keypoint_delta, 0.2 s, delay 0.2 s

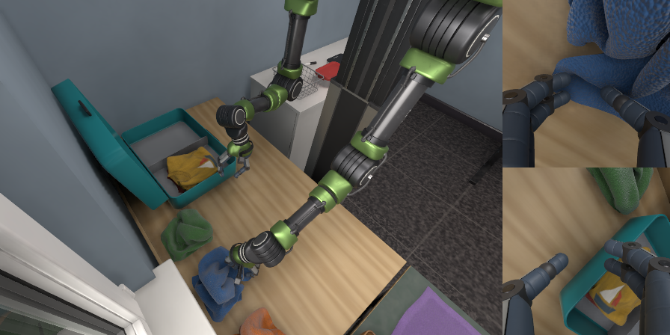R -56 770 611, -34 91 -25, -93 -36 -7, 40, tips 0 -29 145, 12 28 146, -12 28 147. L -1 921 308, -1 100 0, -96 -1 27, 33, tips 0 25 145, 12 -25 147, -12 -25 147. Base. Camera 942, 3 77 64, 100 -3 0

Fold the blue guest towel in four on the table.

R500500499499500501499500501t500501500i500500500m500500500 L495505501535501492472500509t500472487i500524491m500524491 B500500500
